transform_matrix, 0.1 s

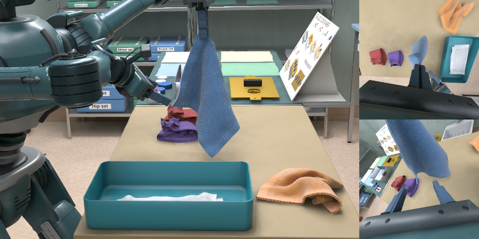R 306 211 198, 34 77 -54, 75 -57 -34, 68. L 402 287 340, 5 1 -100, 18 -98 0, 4. Base. Camera 912 -1008 576, -39 86 -32, 91 40 -3
right matrix: 0.564 0.753 0.340 0.306 0.289 -0.565 0.773 0.211 0.774 -0.337 -0.536 0.198; gripper: 0.068
left matrix: 0.983 0.178 0.052 0.402 0.178 -0.984 0.009 0.287 0.053 0.001 -0.999 0.340; gripper: 0.004
base: 0.000 0.000 0.000

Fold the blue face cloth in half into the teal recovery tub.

right matrix: 0.563 0.753 0.340 0.310 0.289 -0.565 0.773 0.235 0.774 -0.337 -0.536 0.185
left matrix: 0.983 0.175 0.052 0.402 0.174 -0.985 0.007 0.287 0.052 0.002 -0.999 0.340; gripper: 0.000
